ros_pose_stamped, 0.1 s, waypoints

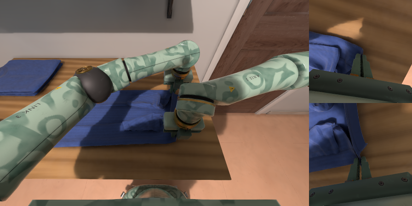R 357 -79 808, 1 6 -100, 1 -100 -6, 7. L 574 -91 805, 14 6 -99, 0 -100 -6, 3. Base. Head 0 54. Camera 209 -2 1210, 58 0 -81, 0 -100 0
right_pose: {position: {x: 0.3565, y: -0.0788, z: 0.8083}, orientation: {x: -1.000, y: -0.003, z: -0.004, w: 0.031}}
right_gripper: {position: 0.0067}
left_pose: {position: {x: 0.5743, y: -0.0905, z: 0.8051}, orientation: {x: -0.997, y: 0.000, z: -0.071, w: 0.030}}
left_gripper: {position: 0.0033}
base: {forward: 0.0000, left: 0.0000, turn_left: 0.000}
head: {pan: -0.001, tilt: 0.948}

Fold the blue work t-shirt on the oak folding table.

right_pose: {position: {x: 0.3561, y: -0.0618, z: 0.8358}, orientation: {x: -1.000, y: -0.003, z: -0.003, w: -0.008}}
right_gripper: {position: 0.0070}
left_pose: {position: {x: 0.5750, y: -0.0727, z: 0.8335}, orientation: {x: -0.998, y: 0.002, z: -0.066, w: -0.005}}
left_gripper: {position: 0.0010}
base: {forward: 0.0000, left: -0.0004, turn_left: 0.000}
head: {pan: -0.001, tilt: 0.931}
